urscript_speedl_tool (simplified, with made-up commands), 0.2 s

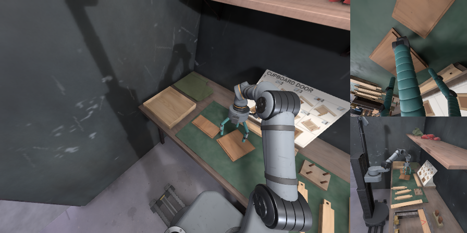R 362 708 399, 13 96 -24, -44 27 86, 128. Base. Camera 1590, 0 80 60, 100 0 0

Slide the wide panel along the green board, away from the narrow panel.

speedl(in_tool([0.044, 0.017, -0.006, 0.02, 0.01, 0.00]), a=5)
rq_move(0)
set_base([0.000, 0.000, 0.00])
